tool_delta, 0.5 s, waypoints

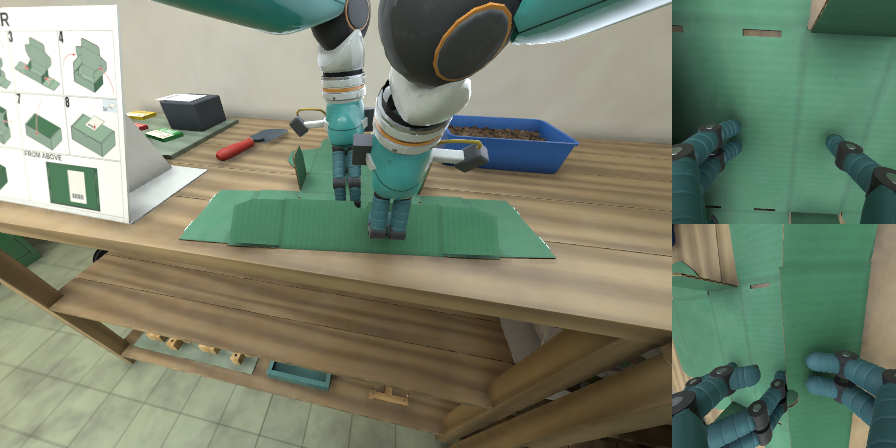R 66 195 279, 3 87 48, -7 49 -87, 39, tips 0 -29 130, 12 27 128, -12 27 128. L 25 220 357, 9 100 -2, 7 2 100, 83, tips 0 51 145, 12 -50 147, -12 -50 147. Base. Head 4 40. Camera 240, 0 65 76, 100 0 0

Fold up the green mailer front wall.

R501497511501500500502t500500500i500503504m500503504 L501500514498499500484t500496501i500511502m500501500 B500500500 E500499
